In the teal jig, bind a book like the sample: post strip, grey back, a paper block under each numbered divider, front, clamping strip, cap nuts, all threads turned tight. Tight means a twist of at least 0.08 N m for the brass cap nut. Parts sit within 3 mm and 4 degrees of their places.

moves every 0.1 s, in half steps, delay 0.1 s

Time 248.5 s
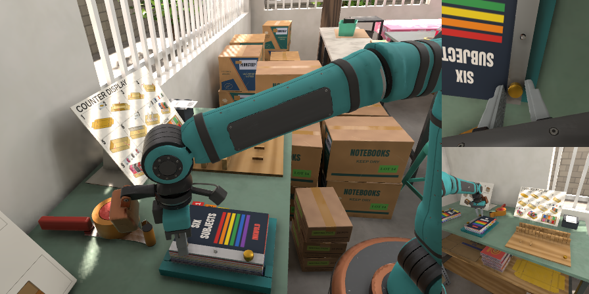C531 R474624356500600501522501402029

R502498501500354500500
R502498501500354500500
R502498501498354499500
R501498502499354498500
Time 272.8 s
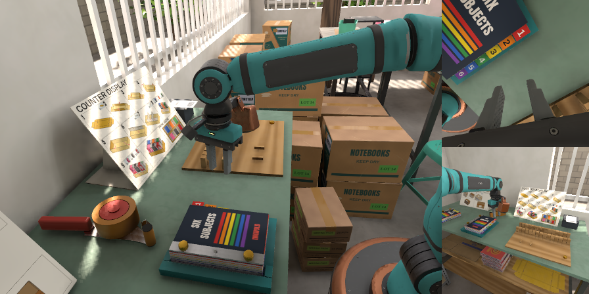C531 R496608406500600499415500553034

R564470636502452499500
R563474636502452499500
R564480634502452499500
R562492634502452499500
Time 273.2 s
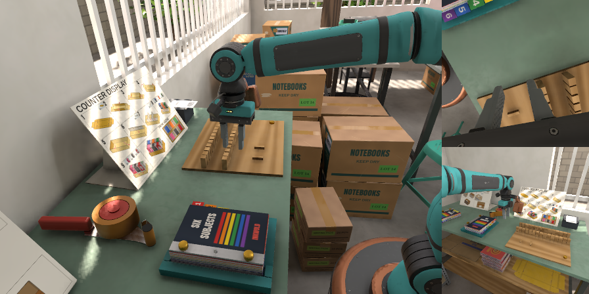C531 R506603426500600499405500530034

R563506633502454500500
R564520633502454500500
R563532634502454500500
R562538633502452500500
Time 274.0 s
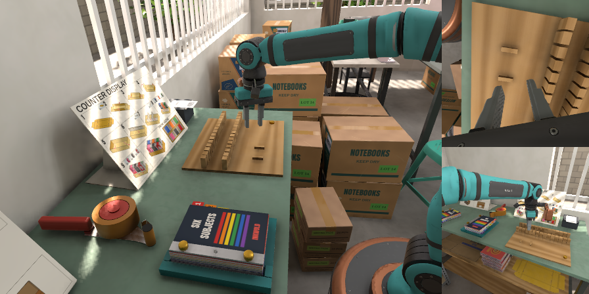C531 R524609468500600499402500480034

R561542633502454501500
R562542633503454499500
R564542633503454499500
R564540634503452499500
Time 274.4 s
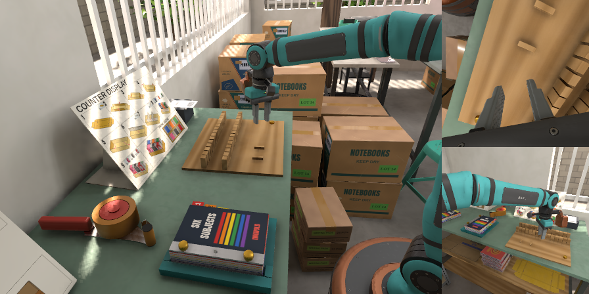C531 R534616488500600499410499456034

R562540630502454501500
R559538625502456501500
R553534610500460500500
R546528594501466498500
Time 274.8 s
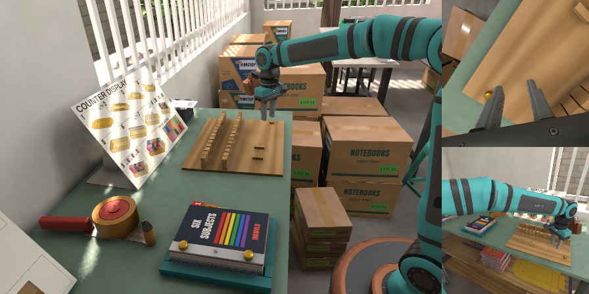C531 R543623508500600500424499435034

R534520568501476499500
R522512540
hold
hold
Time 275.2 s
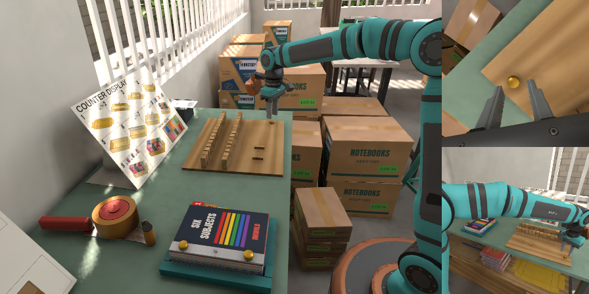C531 R549627521500600499434500424034

hold
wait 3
R502496496
hold
hold
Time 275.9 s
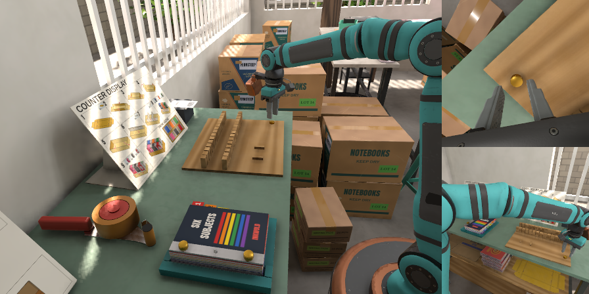C531 R549627522500600500435500424034

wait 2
R502508499
R502518499
R500530497500498500500
R500534497
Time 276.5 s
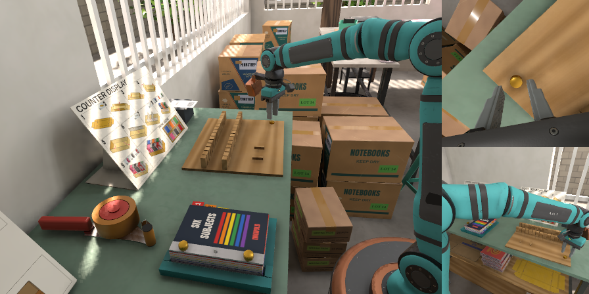C531 R549628522500600500435500424034

R500532497
R502528499
hold
R502508499
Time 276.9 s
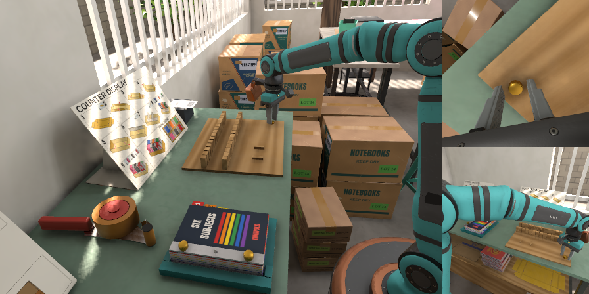C531 R549634521500600500436500424034

hold
R502500499501500502479
R502498499
hold
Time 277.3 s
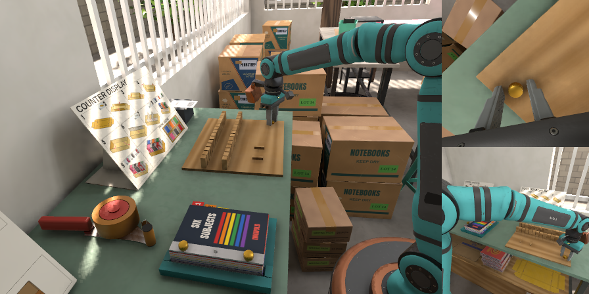C531 R549635521500600500436500423027

R502496499500500500500
R502496496
R499488490500498500500
R495480478500492500500
R487472453500484500500
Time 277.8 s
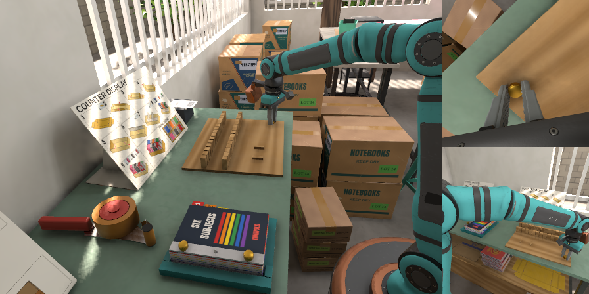C531 R549635521500600500436500423019

R478470430500474500500
R469472400500466500500
R461478380500458500500
R455480364498452501500
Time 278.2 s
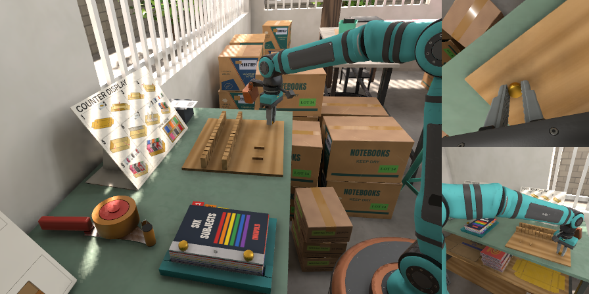C531 R546631512500600500445500417019

R454484358498450501500
R455484355498448501500
R452486353498448501500
R453486353498448501500
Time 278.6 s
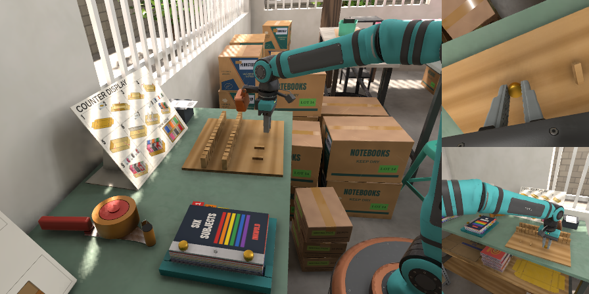C531 R539629492500600500468501405019

R452484353499448502500
R452486352498448502500
R451484353498448502500
R452486352498448500500
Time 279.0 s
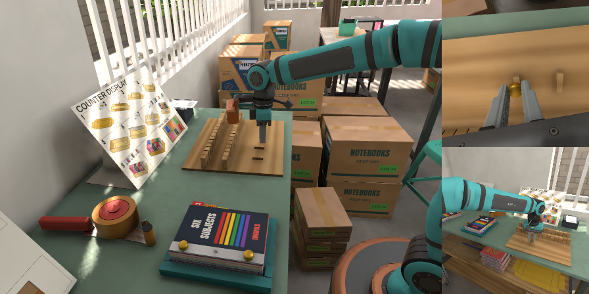C531 R531627469500600500496500400019

R452484353500448500500
R452486353500448500500
R452486352498448502500
R452484352498448501500
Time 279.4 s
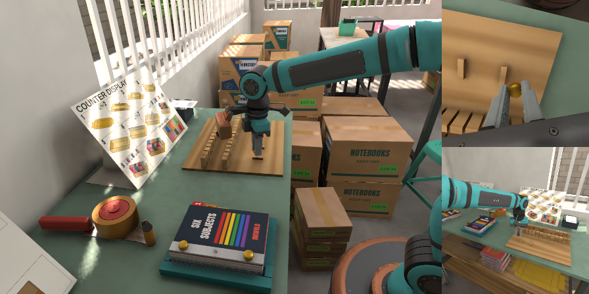C531 R523625447500600501524501403019

R453484353497448501500
R451484352497448501500
R451486352497448501500
R451486352497448501500
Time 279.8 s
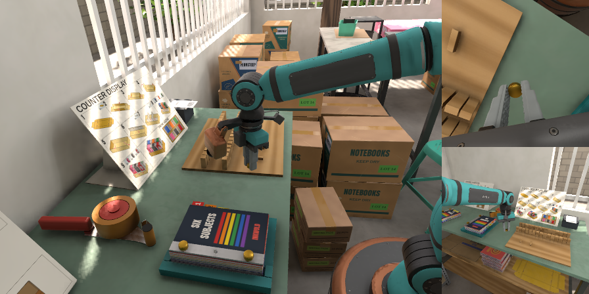C531 R516623424500600501550500413019

R452486352500448500500
R453486352500448500500
R452486353499448501500
R451486352497448500500
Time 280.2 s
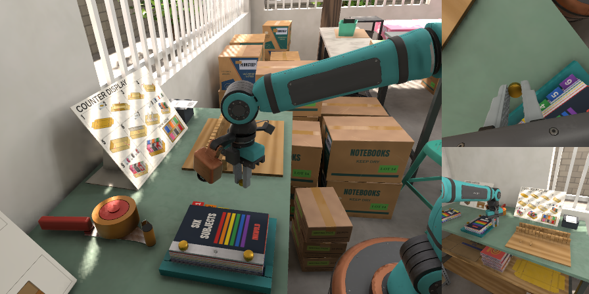C531 R508621402500600501572501430019

R450484354497448500500
R450486353497448500500
R451484354498448501500
R451486358498450501500
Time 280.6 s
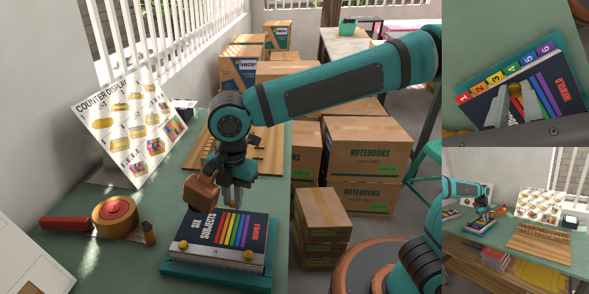C531 R501619379500600500588500453019

R456486366498454501500
R462488384498460501500
R470490405498466501500
R481492437
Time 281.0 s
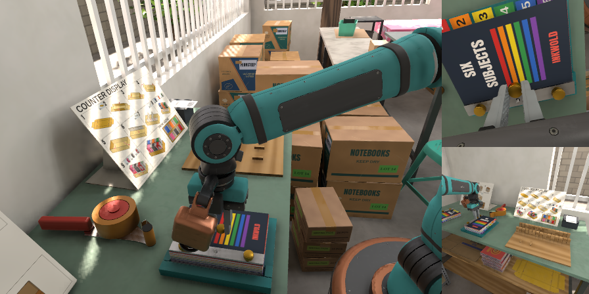C531 R494618359500600500597500477019

hold
hold
R500498498500498500500
R500498500
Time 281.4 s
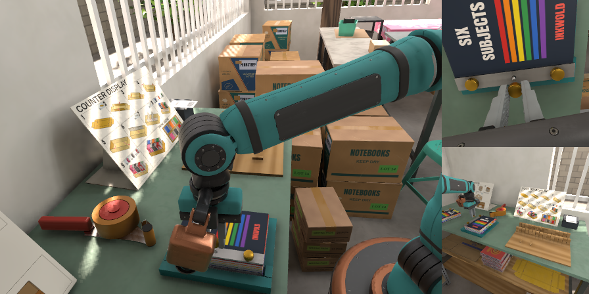C531 R491617351500600500599500486019

hold
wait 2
R502498502
R501498504
hold
